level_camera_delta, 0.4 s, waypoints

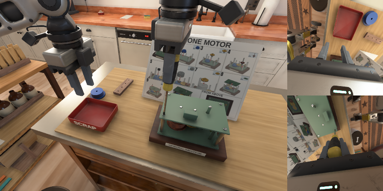R 62 170 276, 1 100 0, -40 1 -92, 29. L -170 233 309, 1 100 0, 30 0 96, 38. Base. Head 18 41. Camera 456, 0 66 76, 100 0 0

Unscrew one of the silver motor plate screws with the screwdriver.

R501503500499387500490 L500500500 B500500500
